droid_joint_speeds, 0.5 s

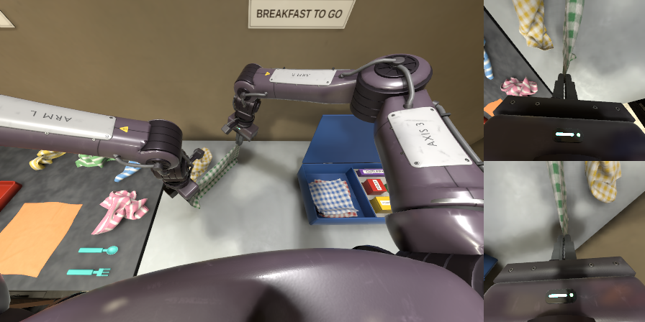R joints 99 18 -111 75 -65 11 15, 593 -64 161, 12 12 -98, 71 68 17, 2. L joints 118 29 -126 127 -66 0 135, 389 147 160, 13 13 -98, -71 -68 -18, 2. Torso joints 768. Base. Head -8 54. Camera 130 -9 669, 58 -8 -81, -14 -99 0

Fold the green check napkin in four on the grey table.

[0.01, 0.29, -0.01, 0.38, 0.07, -0.14, 0.06, 1.00, -0.09, -0.22, 0.10, 0.09, -0.04, -0.06, 0.32, 0.97, 0.000, 0.000, 0.000, 0.000, 0.00, 0.00]
